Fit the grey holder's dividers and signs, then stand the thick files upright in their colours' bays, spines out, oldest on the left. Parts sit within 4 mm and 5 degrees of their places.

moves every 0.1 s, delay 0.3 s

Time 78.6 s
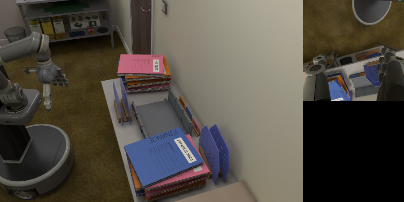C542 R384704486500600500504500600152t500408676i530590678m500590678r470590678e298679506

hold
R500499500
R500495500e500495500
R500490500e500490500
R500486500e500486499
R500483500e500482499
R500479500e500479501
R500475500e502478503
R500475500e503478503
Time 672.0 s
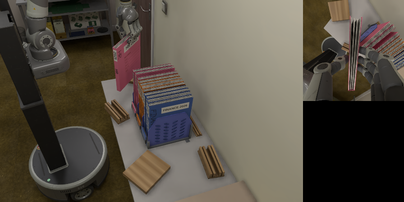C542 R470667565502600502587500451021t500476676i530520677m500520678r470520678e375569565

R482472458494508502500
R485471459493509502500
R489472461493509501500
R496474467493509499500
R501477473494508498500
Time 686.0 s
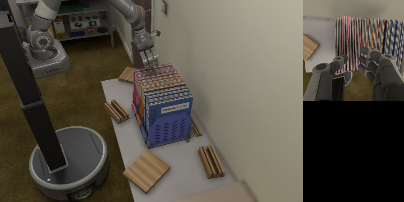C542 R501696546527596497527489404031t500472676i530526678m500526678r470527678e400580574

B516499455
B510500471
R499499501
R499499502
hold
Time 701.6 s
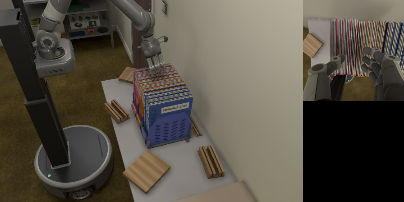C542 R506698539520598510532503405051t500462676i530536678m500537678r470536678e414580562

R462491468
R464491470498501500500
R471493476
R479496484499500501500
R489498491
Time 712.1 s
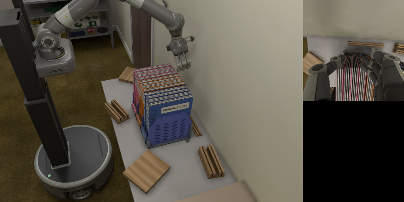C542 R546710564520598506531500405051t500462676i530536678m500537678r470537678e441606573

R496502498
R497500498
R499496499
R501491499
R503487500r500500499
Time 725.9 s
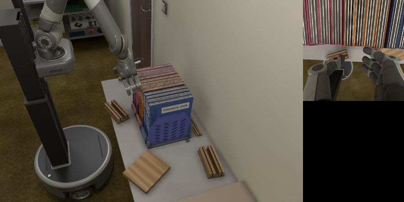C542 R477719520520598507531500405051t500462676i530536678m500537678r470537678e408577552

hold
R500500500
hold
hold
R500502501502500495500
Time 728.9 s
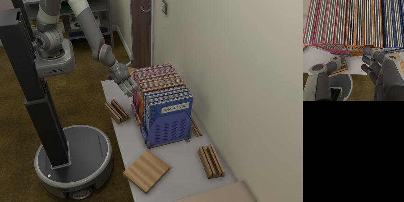C542 R477721521548587515530500405051t500462676i530536678m500537678r470537678e401576538

R497500499i500499500
hold
hold
hold
hold
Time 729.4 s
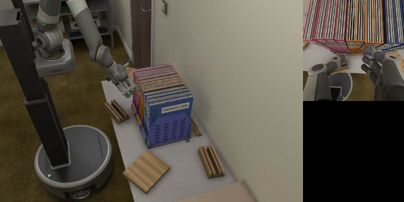C542 R474721520548587515531500405051t500462676i530538678m500537678r470537678e400575537

R500515499
R499531499
R499543498
R499550498
R498548498
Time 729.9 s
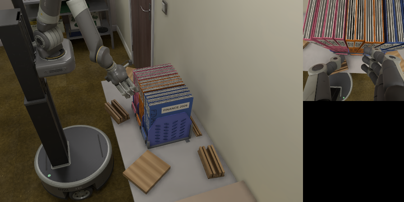C542 R474724520548587515531500405051t500462676i530537678m500537678r470537678e402577536

R499541499
R504525501
R508510503
R507502503
R504500502
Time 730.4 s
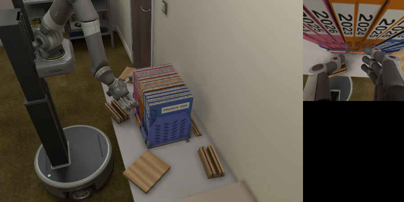C542 R473748519547587516531500405051t500462676i530537678m500537678r470537678e423592525

R503499501
R504499501
R503500501
R500500500i500500499
R495499499
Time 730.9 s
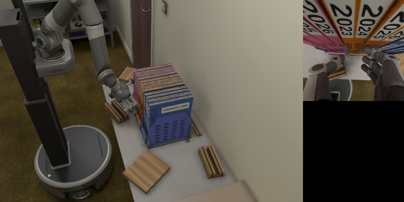C542 R476751520547587515530500405051t500462676i530537678m500537678r470537678e426595525

R489496499
R488484508
R490470519i500500501
R491461527e463467522
R492457530
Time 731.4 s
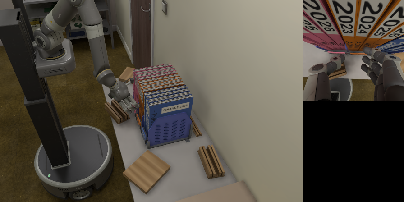C542 R474750520548587515531500405051t500462676i530536677m500537678r470537678e425594526

R492457529
R494461528
R498472522
R504484514
R508494507
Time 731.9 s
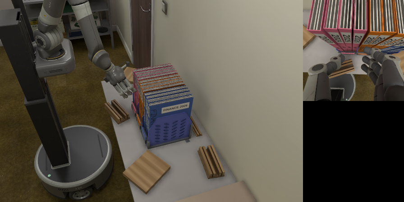C542 R469729534548587515530500405051t500462676i530536678m500537678r470537678e404577539

R509498504
R506498502
R504497501
hold
hold
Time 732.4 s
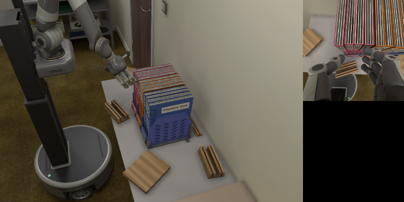C542 R470721541547587515530500405051t500462676i530536678m500537678r470537678e395573544

R502500500i500501500
R501501500
R499501499
R497502499i500501500
R493501497
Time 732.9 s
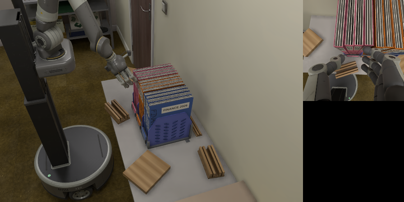C542 R471720541547587515530500405051t500462676i530536678m500537678r470537678e395572545

R490500496
R492500498
hold
R500500500
hold
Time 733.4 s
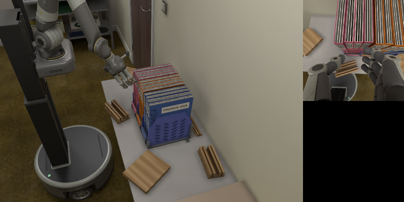C542 R468721540548587515531500405051t500462676i530537678m500537678r470537678e394572544

hold
hold
R505501502
R510501503
R510500503
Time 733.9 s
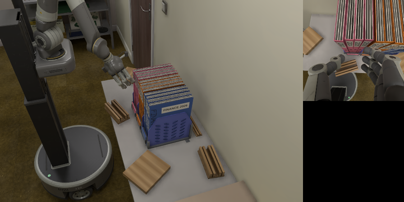C542 R467721540548587515531500405051t500462676i530537678m500537678r470537678e394572544

R507499502
R505497501
R504496501
R505496502
R505496502
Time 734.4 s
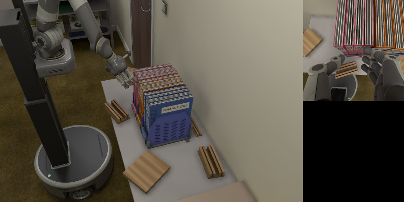C542 R471721541547587515531500405051t500462676i530537678m500537678r470537678e396573544

hold
hold
R501501500
R500502500i500501501
R499503500
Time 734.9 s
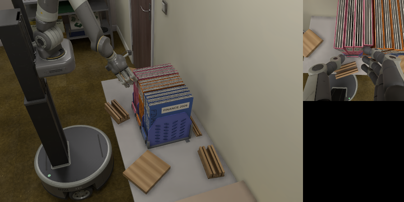C542 R472720541547587515530500405051t500462676i530536678m500537678r470537678e395572545

R499503500
R498503499i500502501
R497503499
R494502498
R491502497
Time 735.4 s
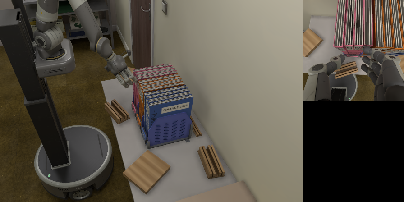C542 R471720541548587515530500405051t500462676i530536678m500537678r470537678e395572545

R493500498i500500499
R497500499
hold
hold
hold
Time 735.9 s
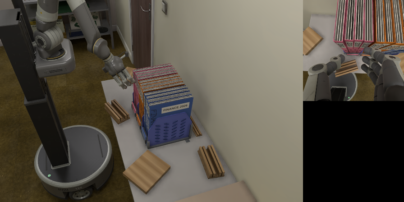C542 R468721540548587515531500405051t500462676i530537678m500537678r470537678e395572544

hold
hold
R496508510499500504500
R493517520498500508500
R493520523497500510500
R493518522497500509500
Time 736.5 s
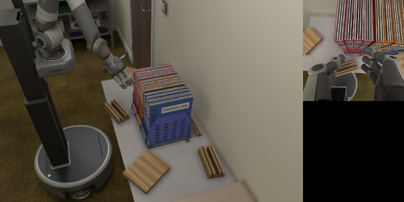C542 R467722540547587515530500405051t500462676i530537678m500537678r470537678e395572544

R492518521497500509500e516506499
R493517520497500508500e517507498
R496514516498500506500e516506509
R496511513499500506500e515505521
R496510513498500505500e513505527
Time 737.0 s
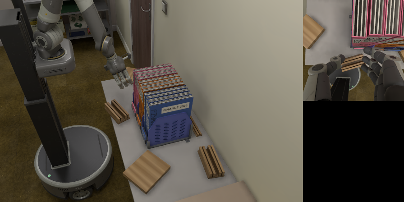C542 R463732552531595510530500405051t500462676i530537678m500537678r470537678e403575546

R495511513498500505500e513506530
R500508510499500504500e511506526
R506504507499500503500e508505520
R507502504e505504514
R505501502e503502508
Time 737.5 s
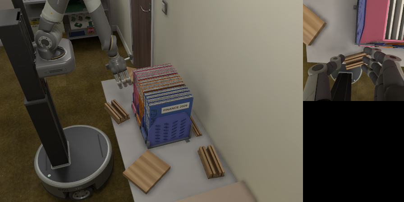C542 R460739560521597507531500405051t500462676i530537678m500537678r470537678e411578557

R503500501
R503499501
R503500501i500499500
R503500501i500499501
R502500500
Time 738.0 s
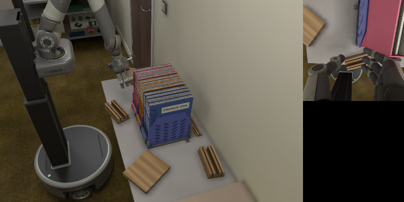C542 R463739561519598506531500405051t500462676i530537678m500537678r470537678e413580563

R499500500
R495500499
R490500497
R491500497
R496500498
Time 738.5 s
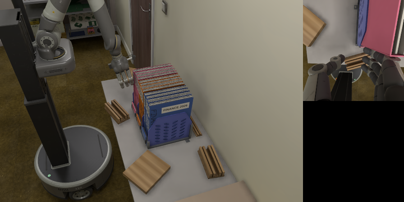C542 R463739561520598506530500405051t500462676i530537679m500537678r470537678e413580563

hold
hold
hold
hold
R496503514499496502500
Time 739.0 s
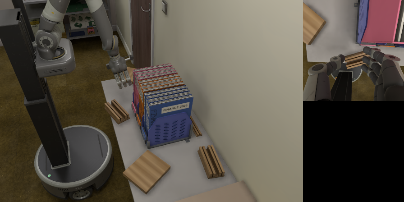C542 R460739560520598506531500405051t500462676i530536679m500537678r470537678e412579560

R493507529498491503500
R491510542497487505500e504507535
R489512547497485506500e504509541
R490512547497483505500e502511543
R492511545497482505500e501512540
R496510539498482504500e501512532
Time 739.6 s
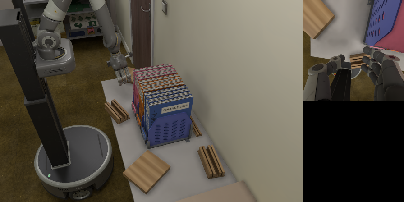C542 R456743574513599506545499411051t500462676i530536679m500537678r470537678e413581570

R499510532498482502500e502511524
R502508525499481501500e504509516
R504507520500481501500e505508510
R505507518500481500500e507508506
R506507517500481500500e507507505
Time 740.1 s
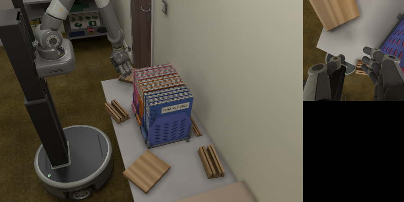C542 R453749595504600503573499432051t500462676i530536679m500537678r470537678e414587591

R506506516500481500500e507507505
R506506516500482500500e507508505
R507506516499482500500e506508505
R506507516499481500500e506509506
R506507517500481499500e506508506
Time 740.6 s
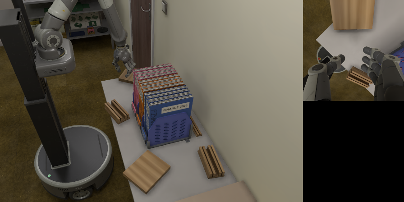C542 R456753605502600504593499463051t500462676i530536679m500537678r470537678e417592596

R506507517500481499500
R506507516500481500500
R506506516500482500500
R507506516500482500500
R506507516500481500500
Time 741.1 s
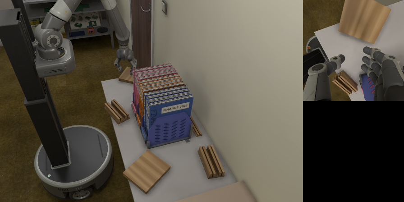C542 R460757615502600503600498499051t500462676i530536679m500537678r470537678e421597599

R506507516499481500500
R506506516499482499500
R506507517500482499500
R506507517500481500500
R506507516500481500500
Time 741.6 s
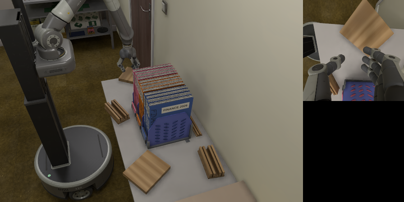C542 R463761624500600502594499535051t500462676i530536679m500537678r470537678e424602603

R507506516500482500500
R506506516500482500500
R506507516500481500500
R506507516499481499500
R506506517499482499500
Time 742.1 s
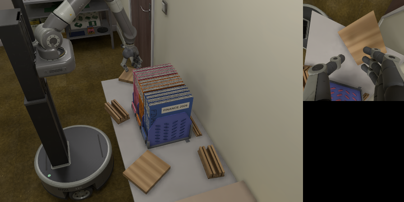C542 R467764633500600502575499566051t500462676i530536679m500537678r470537678e427608606

R506507516500482500500
R506507515500482500500
R505505512500485500500
R503503509500490500500
R501502505500495500500
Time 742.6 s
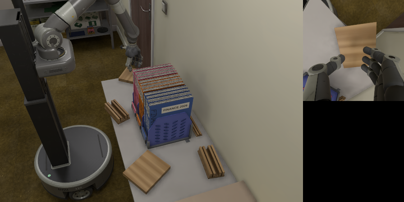C542 R470768642500600500546500589051t500462676i530536679m500537678r470537678e430614608

R501500502500498499500
hold
hold
hold
hold
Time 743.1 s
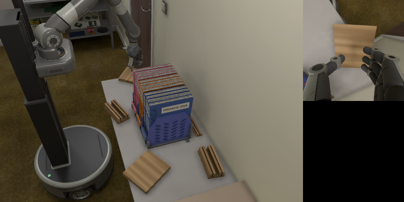C542 R471770646500600500533500594051t500462676i530536679m500537678r470537678e432617610

Rt500495500i500505500m500504501r500504500
Rt500474502i500525502m500523502r500525502
Rt500446496i500549497m500554496r500549497
Rt500432484i500559489m500566486r500560489
Rt500444480i500554482m500550485r500554482
Rt500465482m500531485
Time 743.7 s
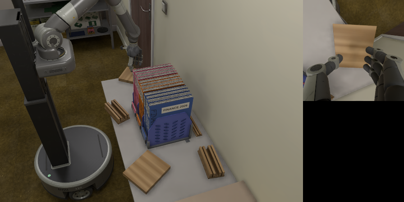C542 R471770646500600500534500594079t500448678i530551681m500551680r470552680e432617610

Rt500483489i500520489m500516491r500519489
Rt500492493m500508494
Rt500496496i500504497r500504497
Rt500497497
R500506500t500504504i500494503m500494503r500494503
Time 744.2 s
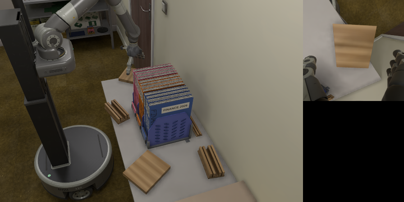C542 R471770646500600500534500594152t500384660i530616662m500617662r470616662e432617610

R500517500t500504504m500494503r500494503
R500528501t500505504i500495502m500495503r500495502
R500535501t500502501i500499500m500499501r500499500
R500534501t500506504i500498501m500496502r500498501
R500525501t500503503i500495504m500496503r500495504
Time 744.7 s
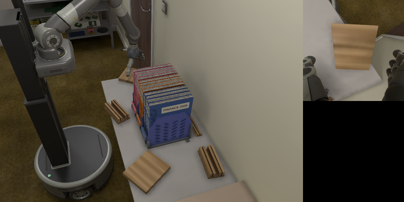C542 R471775646500600500534500594152t500384659i530613663m500612663r470613663e433620611

R500517500m500494504
R500513500t500502502i500495504r500495504
R500509500t500504503
R500504500t500503502i500498501m500499500r500498501
Rt500509506i500495503m500496503r500495503
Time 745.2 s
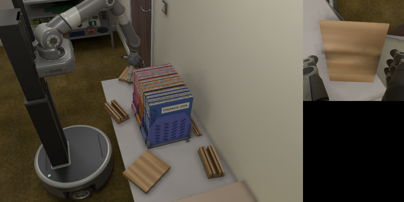C542 R471789646500600500534500594152t500388663i530608667m500607667r470608667e437633614

Rt500500499i500499500m500502499r500499500
Rt500503502i500497502m500499501r500498502
Rt500499500i500499501m500499501
Rm500497502
Rt500501502m500498502
Rt500503502i500498501m500499501r500497502
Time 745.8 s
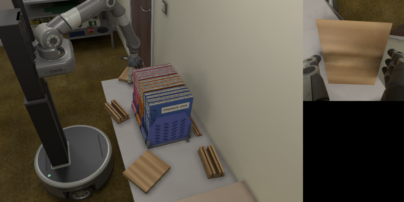C542 R471791646500600500534500594152t500394666i530603670m500605669r470604670e437635615

Rt500511506i500494504m500494503r500493504
Rt500501501i500500501m500500501r500501500
Ri500502499r500502498
Rm500502499r500503498
hold
hold
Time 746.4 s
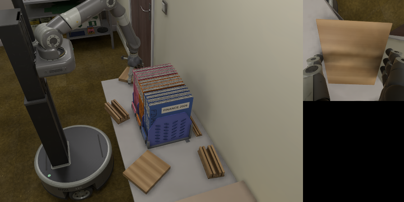C542 R471791646500600500534500594152t500398670i530601672m500601672r470600672e437635615

Rt500508505i500495503m500495503r500496503
Ri500495503
Rt500509505i500496503r500495503
Rt500505503i500497503m500496503r500495504
Rt500501500i500496502m500496502r500495503
Ri500494503m500495503r500494503
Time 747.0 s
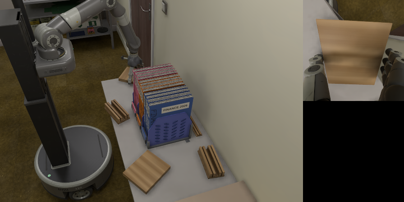C542 R471791646500600500534500594152t500401673i530599673m500598674r470599673e437635615

Ri500493503m500495503r500492502
Rt500499499i500496502m500496502r500498500
R500500499i500502499m500499500r500501500
Rt500508504i500499500m500497501r500498501
Rt500517508i500494503m500492503r500492504
Rt500523509i500489504m500488504r500488504
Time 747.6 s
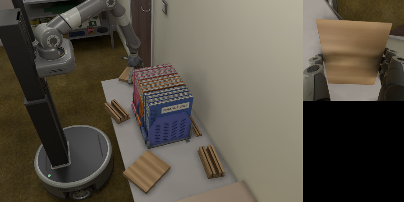C542 R471791647500600500534500594152t500401672i530592677m500592677r470592676e437635615

Rr500488504
Rt500523508i500487505m500486505r500486505
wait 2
R501499499501501500500
R503498496500502500500
R508497492500506500500
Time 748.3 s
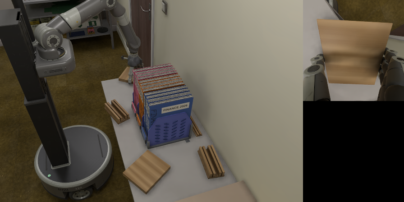C542 R471791646500600500534500594152t500404674i530591677m500591677r470591677e437635615

R513496488501511500500
R517496484500514500500
R519497482500516500500
R519495481500518500500
R519495481500519500500
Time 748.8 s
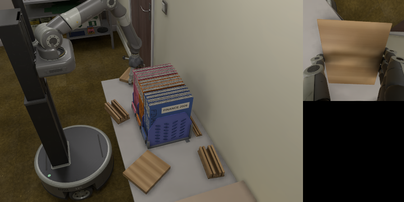C542 R474791643500600500542500591152t500404674i530591678m500591677r470591677e439634612

R518496483500519500500
R516498484500518500500
R512498488500518499500
R508498491500519499500
R504498496500522500500
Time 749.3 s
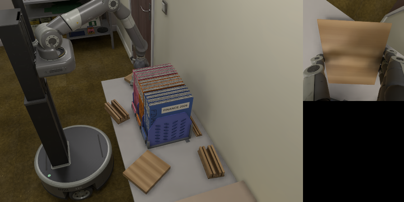C542 R485790633500600500571500570152t500404674i530591678m500591677r470591677e443635608

R501498499500525500500
R500497500500530500500
R499497500500535500500
R499498499500538500500
R499498500500541500500
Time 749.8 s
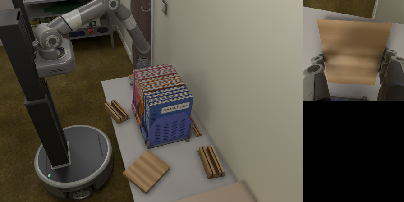C542 R489790629500600500594500535152t500404674i530591678m500591677r470591677e442636608

R500497500500542500500
R500497500500541500500e487506519
R500498500500540500500
R500498500499538499500
R500497499499532499500
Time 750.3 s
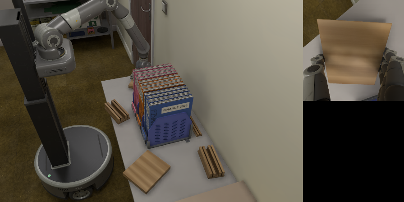C542 R489790629500600500592500460152t500404674i530591678m500591677r470591677e438637616

R500497500500527500500
R500498500500522500500
R500498499500518500500
R499499500500514500500
R500499499500510499500i500489504
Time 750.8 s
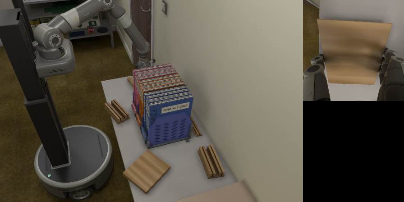C542 R489790629500600500544500410152t500404674i530591678m500591677r470591677e431641624

R500500500500506500500
R500499500500504500500
hold
hold
R500498500500500500500
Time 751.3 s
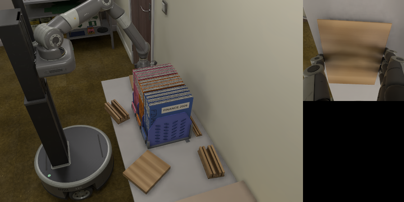C542 R489791629500600500520500402152t500404674i530591678m500591677r470591677e429643626

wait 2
R500499499
R500502499500501500500t500517507i500492503m500490504r500490504
Rt500506502i500497501m500497501r500497501
Rt500499500i500501500m500501500r500501500
Rt500498499i500502499m500502499r500502499
R499501500t500498498i500503498m500503498r500503498
Rt500497498i500504498m500504498r500504498
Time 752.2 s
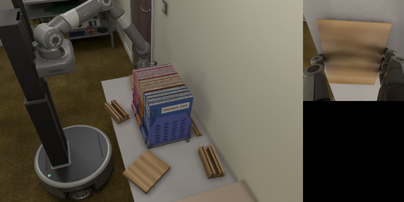C542 R489791629500600500518500402152t500403673i530592677m500592677r470592677e429643627

Rt500493495i500508495m500509495r500509495
Rt500495497m500507496r500507496
Rt500497498
hold
hold
Rt500501501
